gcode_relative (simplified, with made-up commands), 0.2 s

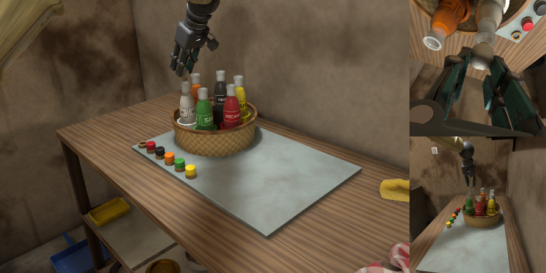R 872 99 271, 1 49 -87, -100 2 0, 28. Camera 142 -732 581, 62 64 -45, 69 -72 -6

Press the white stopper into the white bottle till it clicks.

G91 G1 X-0.2 Y-0.3 Z-1.4 A0.0 B0.0 C0.0 S0.3
